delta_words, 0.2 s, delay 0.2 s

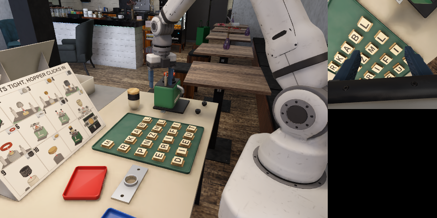R -6 312 833, -1 100 0, 90 1 44, 74. Base. Camera 500, 1 46 89, 100 -2 0

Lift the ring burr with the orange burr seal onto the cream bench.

R right 21 up 29 away 94 tipaway 0 B500500500
